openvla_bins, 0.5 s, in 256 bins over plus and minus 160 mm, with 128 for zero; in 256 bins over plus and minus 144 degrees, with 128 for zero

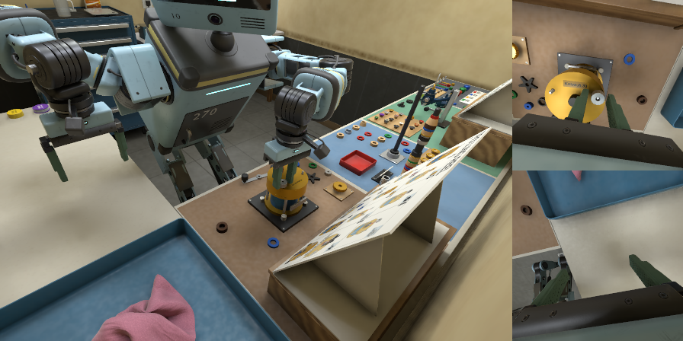R -342 -14 587, -6 79 61, -75 36 -55, 110. L 70 27 714, -7 79 61, -81 31 -49, 33. Base. Camera 577, 6 -79 -61

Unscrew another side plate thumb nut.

128 128 128 128 128 128 255 128 128 128 125 158 151 38 128 128 128
